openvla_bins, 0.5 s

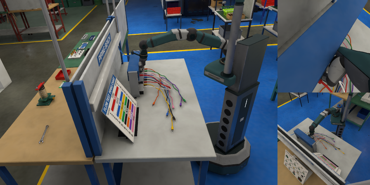R 15 -150 1656, -9 99 -5, 9 6 99, 0, tips 14 37 105, 18 58 108, 7 44 63. Base. Camera 964, -9 -83 -55

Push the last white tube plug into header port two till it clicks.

139 127 127 128 128 128 18 124 110 138 125 147 138 128 128 128 128 128 128
